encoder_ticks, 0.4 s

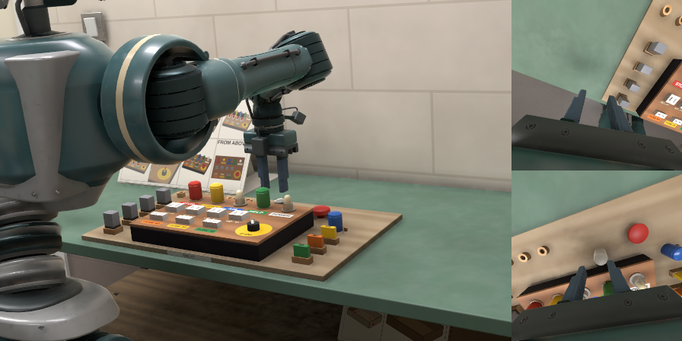R joints 93 9 -112 62 -77 72 -124, 557 -50 83, 0 0 -100, -8 -100 0, 39. L joints 68 76 -65 116 87 -96 50, 384 350 163, -1 0 -100, 18 -98 0, 39. Torso joints 374. Base. Camera -730 -902 530, 79 55 -26, 55 -83 -9
3108,2150,769,2757,1173,2871,632,39,2820,2908,1313,3370,3039,956,2614,39,374,0,0,2048

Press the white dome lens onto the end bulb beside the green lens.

3092,2155,765,2741,1166,2861,613,39,2820,2907,1313,3370,3039,956,2614,39,374,0,0,2048
